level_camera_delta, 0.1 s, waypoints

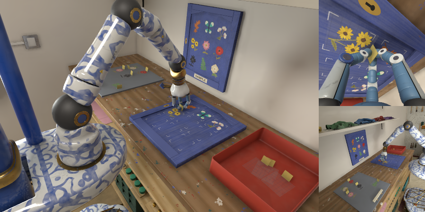R 129 555 884, 17 98 13, 79 -21 57, 1, tips 0 -8 147, 6 6 147, -7 6 147. Base. Camera 593, 2 53 85, 100 -3 0

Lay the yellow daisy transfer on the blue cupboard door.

R500500500500501499501t500497499i503500499m497500499 B500499500
